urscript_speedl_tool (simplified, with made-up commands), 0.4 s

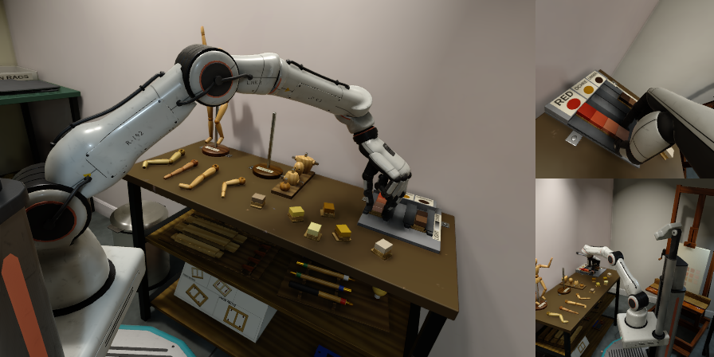R 368 403 767, 0 100 1, 87 1 -49, 15, tips 21 43 177, 22 94 178, 9 64 89, -15 61 79, -31 60 72. Base. Camera 450, 5 43 90, 99 -11 0

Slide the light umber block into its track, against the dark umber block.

speedl(in_tool([-0.043, -0.078, -0.076, -0.02, -0.01, 0.35]), a=5)
rq_move(199)
set_thumb([0.000, -0.018, 0.000])
set_index([-0.001, 0.013, 0.000])
set_middle([0.000, -0.003, 0.031])
set_ring([0.001, -0.006, 0.020])
set_little([0.000, -0.005, 0.015])
set_base([0.000, 0.000, 0.000])
